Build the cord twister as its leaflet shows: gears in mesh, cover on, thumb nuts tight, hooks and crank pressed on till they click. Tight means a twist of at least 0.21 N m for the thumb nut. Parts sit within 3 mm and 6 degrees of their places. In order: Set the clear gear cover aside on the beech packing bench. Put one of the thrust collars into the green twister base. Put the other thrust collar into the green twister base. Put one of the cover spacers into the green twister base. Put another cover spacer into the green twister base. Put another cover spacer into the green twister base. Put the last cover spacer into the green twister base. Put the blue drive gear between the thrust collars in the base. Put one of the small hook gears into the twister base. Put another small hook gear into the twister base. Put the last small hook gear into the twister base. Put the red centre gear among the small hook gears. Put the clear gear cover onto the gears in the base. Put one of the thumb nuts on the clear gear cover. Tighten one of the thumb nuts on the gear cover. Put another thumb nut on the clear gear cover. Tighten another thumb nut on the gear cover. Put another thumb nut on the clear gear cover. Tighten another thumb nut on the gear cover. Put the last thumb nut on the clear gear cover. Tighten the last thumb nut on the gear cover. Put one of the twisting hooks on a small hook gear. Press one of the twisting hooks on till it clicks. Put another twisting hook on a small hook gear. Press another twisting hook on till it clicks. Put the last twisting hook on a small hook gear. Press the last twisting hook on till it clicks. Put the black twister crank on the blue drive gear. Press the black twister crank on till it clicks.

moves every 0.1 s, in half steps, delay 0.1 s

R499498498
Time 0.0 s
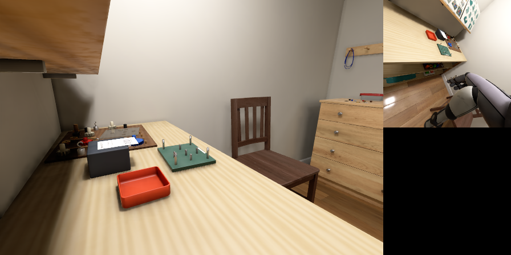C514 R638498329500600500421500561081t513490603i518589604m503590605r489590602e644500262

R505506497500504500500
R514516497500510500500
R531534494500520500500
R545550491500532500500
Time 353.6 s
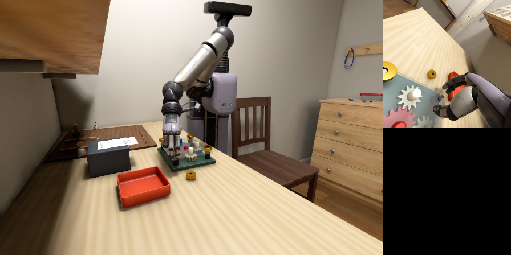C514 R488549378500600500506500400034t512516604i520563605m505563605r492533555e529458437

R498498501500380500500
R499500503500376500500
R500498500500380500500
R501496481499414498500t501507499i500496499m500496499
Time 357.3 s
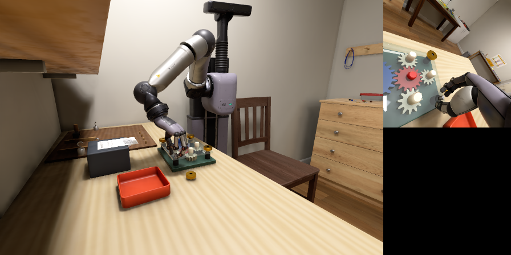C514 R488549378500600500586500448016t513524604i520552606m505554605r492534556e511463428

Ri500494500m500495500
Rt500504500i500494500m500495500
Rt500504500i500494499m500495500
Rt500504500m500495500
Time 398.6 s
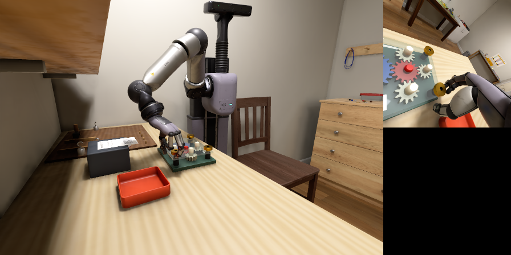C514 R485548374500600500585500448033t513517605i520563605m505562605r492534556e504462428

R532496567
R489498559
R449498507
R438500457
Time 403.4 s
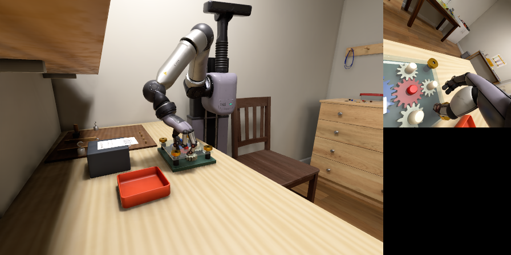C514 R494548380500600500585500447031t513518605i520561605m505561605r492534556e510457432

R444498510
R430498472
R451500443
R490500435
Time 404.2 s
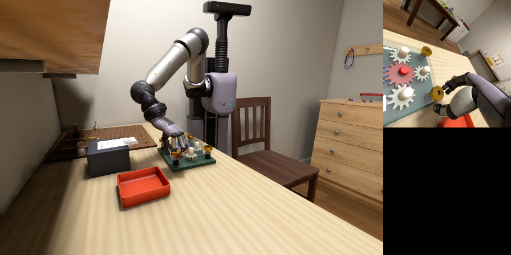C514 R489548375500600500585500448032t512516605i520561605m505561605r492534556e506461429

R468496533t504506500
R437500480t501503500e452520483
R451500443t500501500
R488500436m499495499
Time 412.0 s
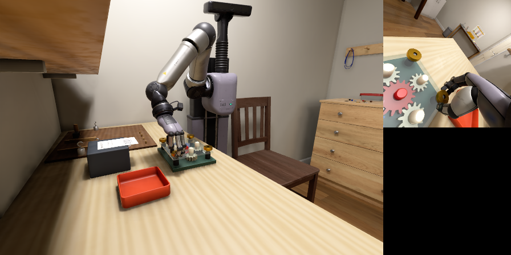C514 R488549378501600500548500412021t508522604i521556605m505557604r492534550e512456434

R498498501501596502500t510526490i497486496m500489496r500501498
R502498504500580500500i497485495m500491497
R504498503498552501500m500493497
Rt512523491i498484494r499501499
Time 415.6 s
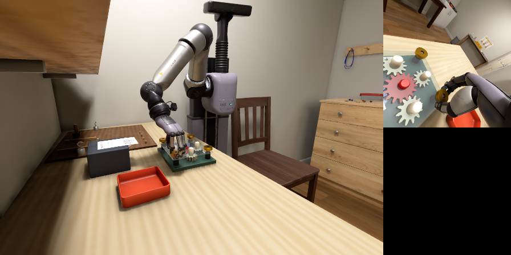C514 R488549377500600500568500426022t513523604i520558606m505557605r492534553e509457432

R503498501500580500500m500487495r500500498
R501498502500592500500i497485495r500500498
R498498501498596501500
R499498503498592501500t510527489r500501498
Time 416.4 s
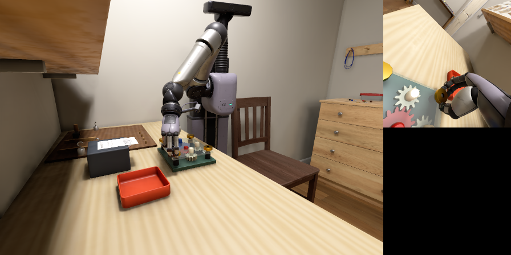C514 R487549377500600500495500400016t505526603i521556605m505552604r491535548e524454439

hold
hold
Rt508513497i499491498m500497499
Rt500501500i501500500m500499500
Rt500499500i501501500m500501500
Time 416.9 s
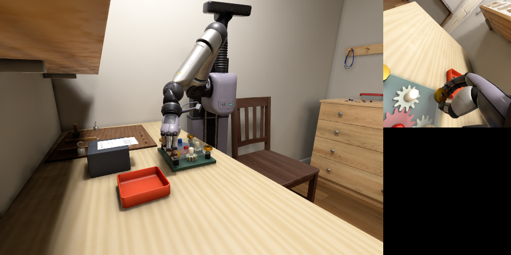C514 R487549377500600500493500400016t506526603i520557606m505552604r491536547e524454439

Rt501498500i501502500m500502500
Rt501497500i500503500m500503500
Rt503492500i500506499m500508500r500499502
Rt506491500i499504499m501509500r500499504
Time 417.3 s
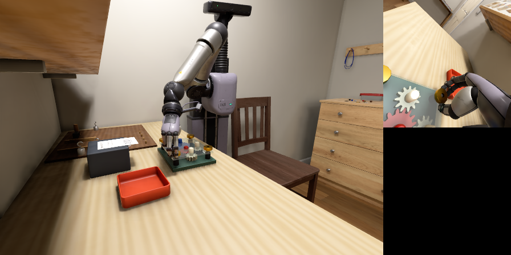C514 R487549378500600500493500400022t505523603i521560606m505555604r491536547e524454439

Rt506493501i499502500m501509501r500499504
Rt504498501i499500500m501503501r500499505
Rt502500501m500499500r500499504
R503498501498482501500i500499500m500498500r500500503
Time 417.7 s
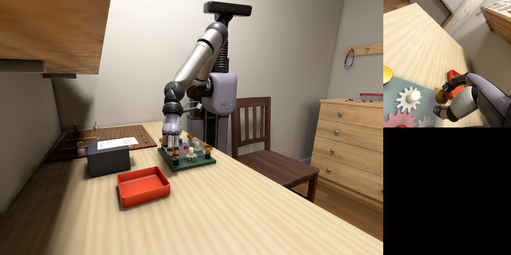C514 R488549378500600500494500400037t511515604i520564605m505565605r492534552e524454439

R503498501498448501500r500500502
R503498501500420500500
R500500500500402500500
R499500503500394500500
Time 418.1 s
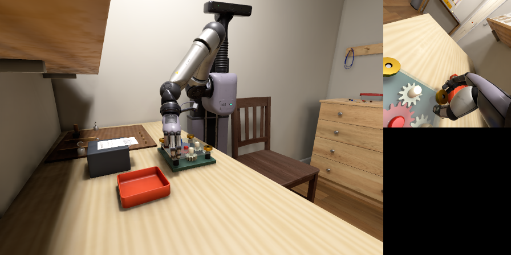C514 R488549377500600500516500401035t512515604i520563605m505563605r492534555e520454438

R499500503500392500500
R500498504500410500500t501503500i500498500m500499500
R499496507500444500500t501509498i499496499m500496499r500500499
Rt500501500i500499500m500499500r500500501
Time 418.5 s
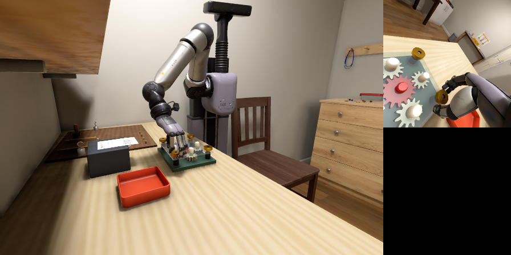C514 R488549377500600500568500427034t512516605i520562605m505563605r492534555e509457432

R502496504i500501500r500500501
R503498501t500496501
R502500499
Rr500500499
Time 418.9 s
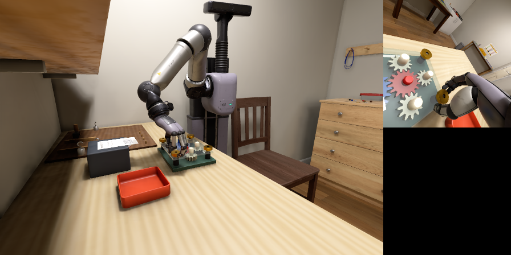C514 R488549378500600500576500435032t512517604i520562605m505562605r492534556e507458432

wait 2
Rt500502500i500498500m500498500
R502498499t500507499
Rt500504500i500498500m500497500
Rt500505500i500496500m500495500
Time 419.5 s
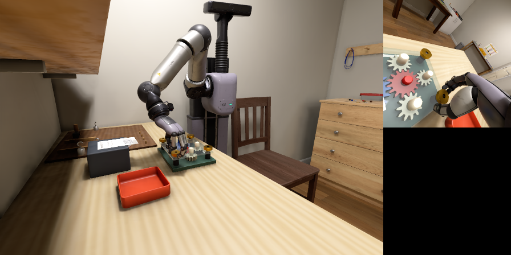C514 R488549378500600500576500435029t513519605i520561605m505560605r492534555e507458432

Rt500499500i500496500m500495500
Ri500498500m499500500
Rt501512497i499496499m500496498r500500499
Rt502524493i499492498m500491496r500500498
Rt503530489i498488496m500487495r500500497
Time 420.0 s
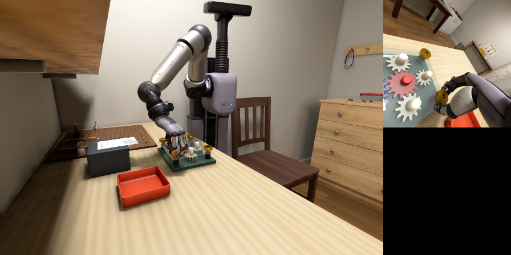C514 R488549377500600500576500435025t513520604i520558605m505558605r492534555e508458431

R503498501500504500500t502528489
R504498503500530500500i498486496m499487495r500500498
R504498503500558500500r500500498
R501498502500580500500r500500498
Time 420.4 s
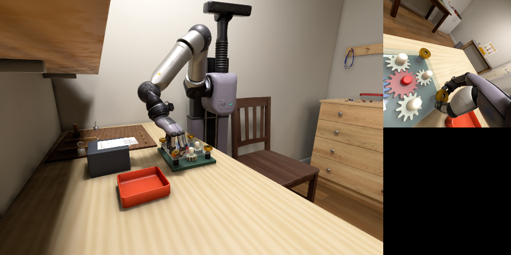C514 R488549377500600500573500431022t513523604i520558605m505557605r492534552e508458432

R500498500500590500500
R498498501500596500500t507527489i498488496r500501498
R496498502500592500500t510527490r500501498
R499498503500568500500t513527490r500501498
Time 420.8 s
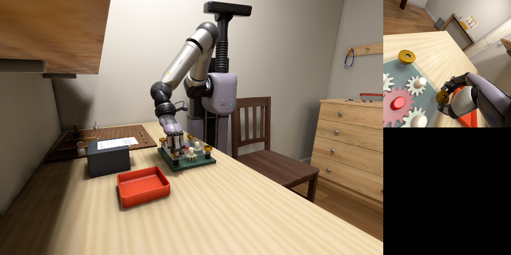C514 R488549378500600500534500406020t506523603i520556605m505557605r492534550e516455436

hold
Rt514525490i497486495m500490496r500501499
hold
R508496502
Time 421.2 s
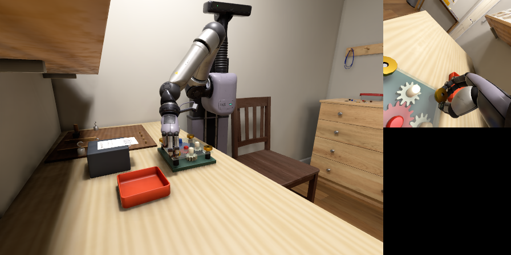C514 R487549378500600500505500400016t507526603i520558605m504552604r492535548e522454438

Rt513523490i498484495m500493497
Rt507512497i499491498m500497499
R510494501t499500500i500499500m500499500
Rt500499500i500501500m500501500
R507492501t501498500i500503500m500502500
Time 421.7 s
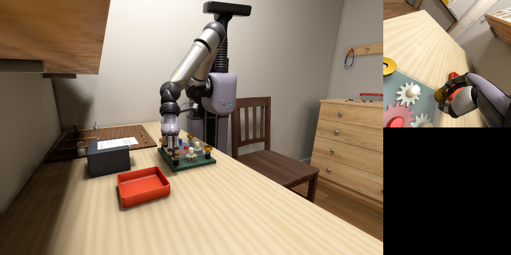C514 R487549378500600500504500400019t505525603i520559605m504553604r492536547e522454438

R505482502t502497500i500504500m500503500
R505464502t503492500i500506500m501507500r500499502
R503434501t506491501i500504500m501507500r500499504
R501402502t506493501i500499500r500498505
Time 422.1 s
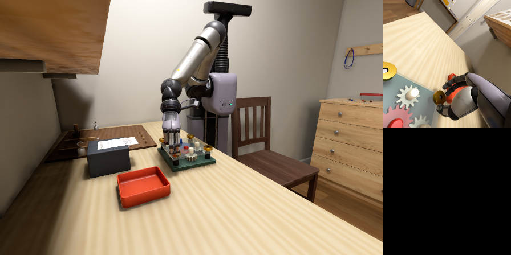C514 R488545378500600500505500400030t508519603i520565605m504560604r492535548e522453440

R493382504t504497501i500498500r500499505
R481378511t501500500
R451400520501504502500t500501500m500500501r500500503
R419436531500506500500
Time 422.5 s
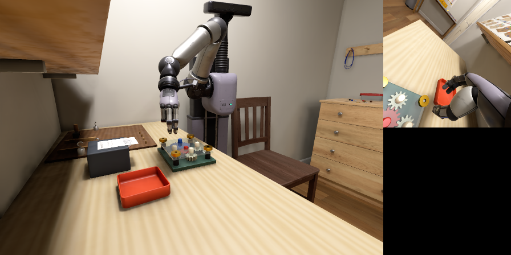C514 R486527378500600500505500400036t512514604i520563605m505563605r492534554e524447448

R392472540500508500500
R376502549500508500500
R371518556500510500500e408488493
R372530563501512502500e403492494
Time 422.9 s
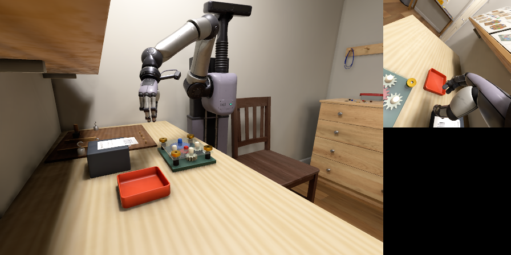C514 R469523384500600499501499400036t512515604i520563605m505563606r492534556e517444450

R375538568501514502500e405498493
R379544570501514502500e418512479
R380546572500516500500e419520476
R380546572501516502500e413524482
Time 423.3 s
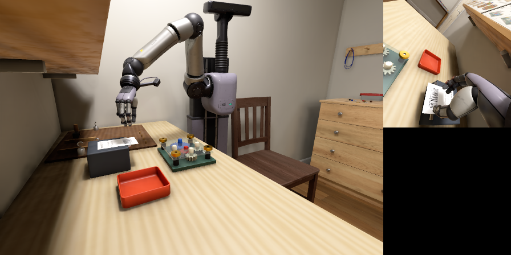C514 R448529395500600500493500400036t512515604i520563605m505563606r492534556e502443449

R380546572501516502500e412530480
R380546572501516502500e412538477
R382546564501516502500e412544480
R386546550500518500500
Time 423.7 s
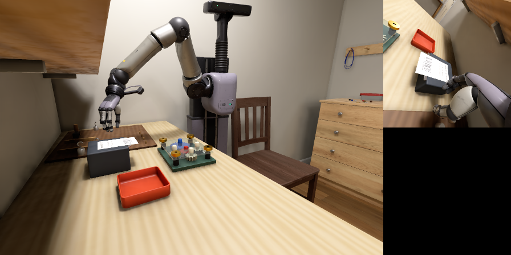C514 R428537407501600500484500401036t512515604i520563605m505563606r492534556e488448445

R401540536500516500500
R425530521500514500500
R453518510499510503500
R477510503
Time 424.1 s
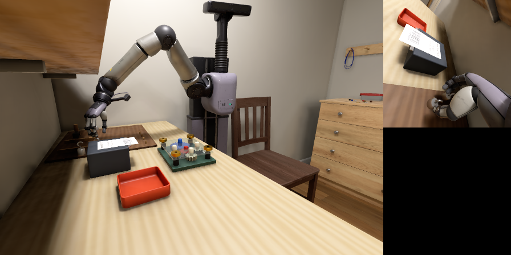C514 R412543412501600500476500403036t512515604i520563605m505563606r492534556e474455443

R491504500
hold
hold
hold
hold
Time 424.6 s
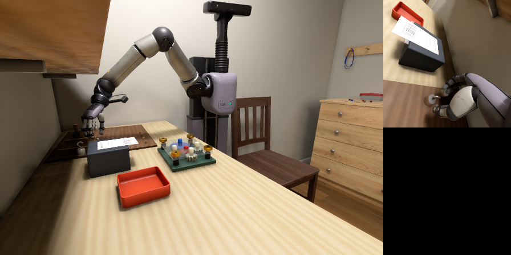C514 R410544412500600500474500403036t512515604i520563605m505563606r492534556e472456443

hold
R504498498
hold
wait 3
R502512499
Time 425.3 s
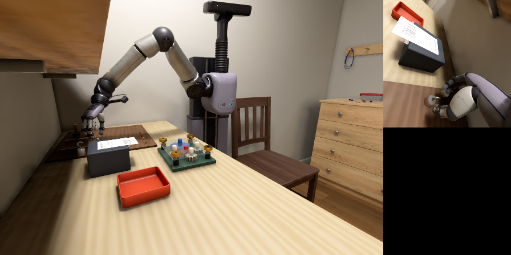C514 R410544412500600500474500403036t512515604i520563605m505563606r492534556e472456443

R504526498
R504544498
R505554497m500499500
R504552498t501505500i500498500m500497499r500500499
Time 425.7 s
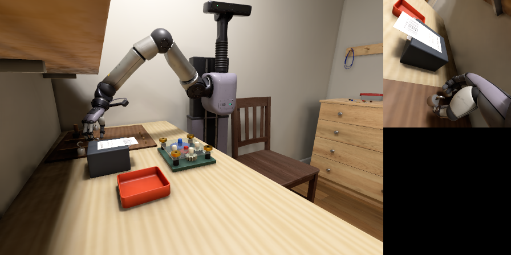C514 R410549412500600500474500403036t512515604i520563605m505563606r492534556e471458443

R504542500t500503500m500498500r500501500
R503526501t501506499i500497500m500497499r500500499
Rt500499500i500499500m501500500r500500501
Rt500499500
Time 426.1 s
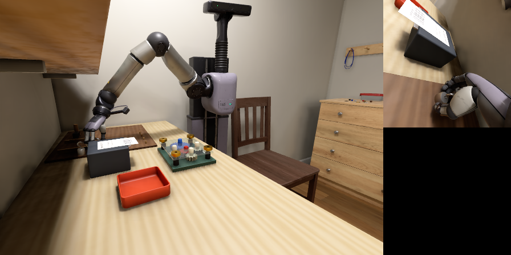C514 R411556411500600500474500403028t513520604i520561605m505560605r492534555e467461442

Rt500502500i500496500m500497500
Rt500504500i500495500m500496500
Ri500495500m500495500
Rt500503500i500495500m500496500
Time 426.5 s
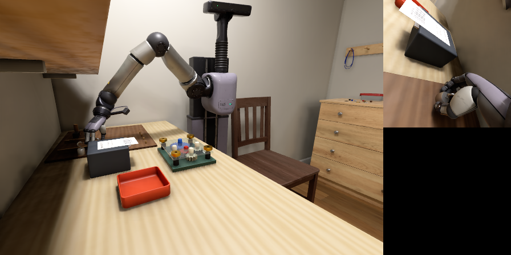C514 R411556411500600500474500403023t513521604i520557605m505557605r492534556e467461442

Rt500503500i500495500m500495500
Rt500499500i500495500m500501500
Rm500501500
Rt500507499i500498499m500497499r500500499
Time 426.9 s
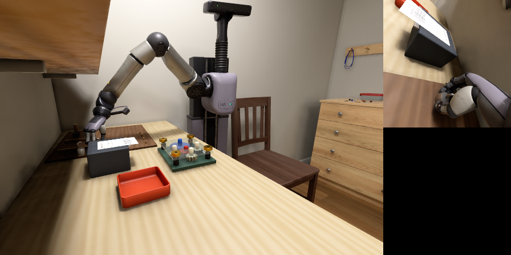C514 R411556411500600500474500403020t513521604i520552606m505556605r492534556e467461442

Rt501513497i499497498m500493498r500500497
Rt501509498i500498499m500496499
Rt501509498i499497499m499495499r500500498
Rt501510498i499495499m499494498r500500498
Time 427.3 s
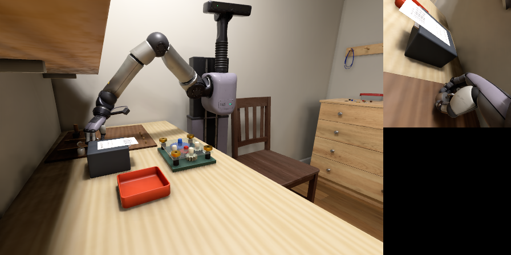C514 R411556411500600500474500403017t513523604i520552605m506555605r492534553e467461442

Rt500511497r500500498
Ri499494498m500493497r500500498
Rr500500498
Rt500511497r500500498
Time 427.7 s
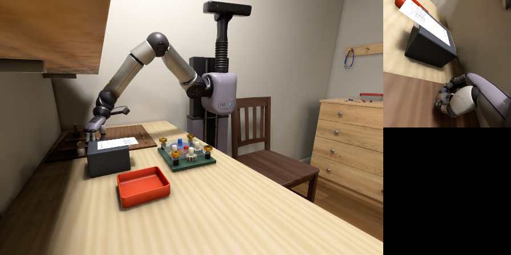C514 R411556411500600500474500403017t513524604i519551605m505554605r492534551e467461442

hold
R500488500t500512497m500494498r500501498
R500470500
R504448500500498500500e523478505
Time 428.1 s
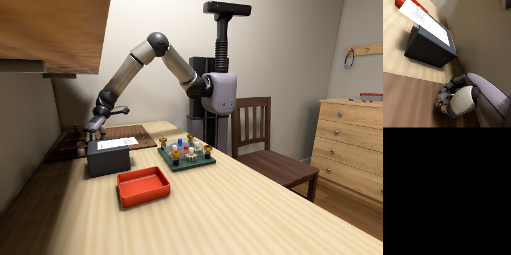C514 R411556411500600500474500403017t513523604i519551605m505554605r492535549e467461442

R511430499500496500500e533470507
R529428498500488500500r500501499e539466508
R552442495500476500500e542466507
R575456491502464499500e543466508
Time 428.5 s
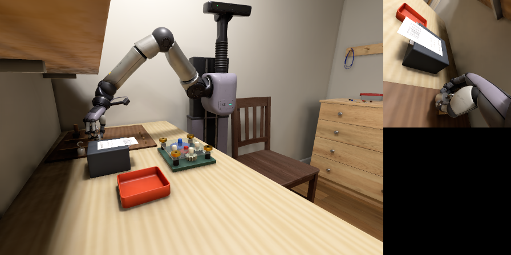C514 R413545411500600499478499402017t513523604i519551605m505554605r492536548e472457443

R592466489502456499500
R602468487500452500500t501513497m500493498
R606468490500450500500t501515495m500492497
R608468489500450500500t501516495i499493498m500491497
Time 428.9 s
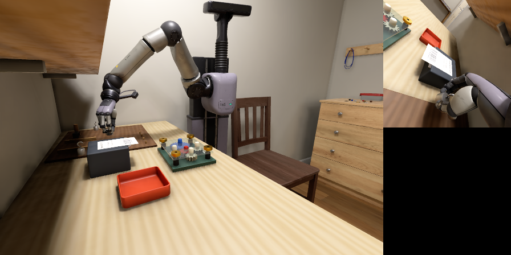C514 R427540409500600500502500400016t513524604i519551605m505554605r492536547e480451445

R608468489500450500500t501517495m499491496e563480502
R608468489500450500500t501516495e566486496
R608470489502448499500
R609470491502448499500
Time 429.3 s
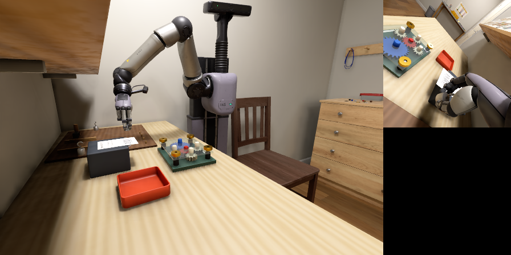C514 R445535407499600500530500405016t513524604i520551605m505554605r492536547e490447445

R609470491501448497500
R607468492499450498500
R607468492499450498500
R606468490500450500500
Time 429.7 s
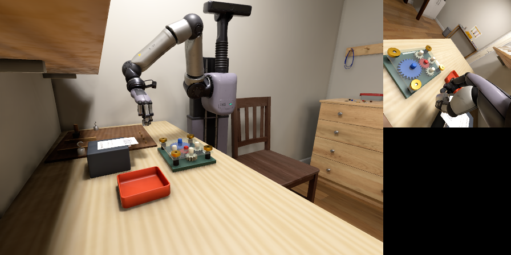C514 R462530406500600500556500417016t513524604i520551605m505554605r492536547e501444447

R608470489502450499500
R608470489500450500500t500515496i499494498
R608472489500448500500t500511497i500496499m500493498e547494524
R606478490499448498500t500512496i500495498
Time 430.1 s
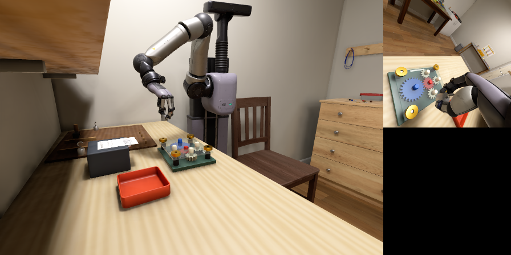C514 R480525404500600500577500437016t513524604i520551605m505554605r492536547e511443450

R605490488502450499500
R601510488502452499500t500511497i499496499
R595536487500454500500
R577564490499464498500m500492497
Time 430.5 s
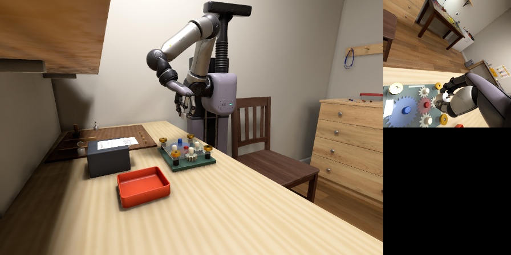C514 R496524402499600500592501461016t513524604i520551605m505555606r492536547e518443453

R551590493499476498500
R527592499t500512497i499495499
R511574503500494500500t501514496i499494498m500491496
R505548504t501516495
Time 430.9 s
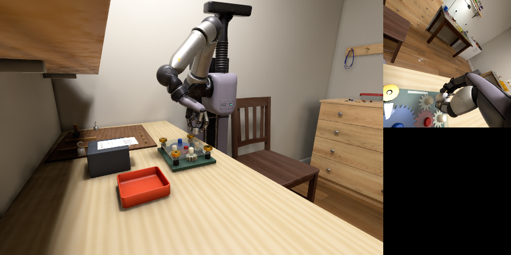C514 R505538400500600500597500474016t513524604i520551605m505554606r492536547e519447446

R504526503t501514496
R503512501t500511497i499496499m500493497
R502504499
hold
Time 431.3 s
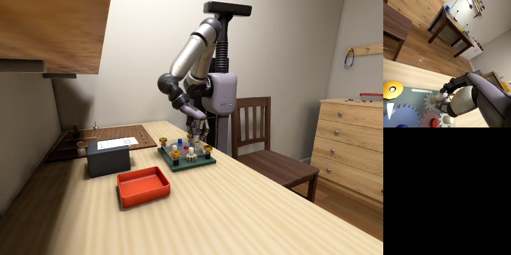C514 R505543400500600500597500475016t513524604i520551605m505554605r492536547e518449443

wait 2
R502502504
R503506505
R504510503
R502510499
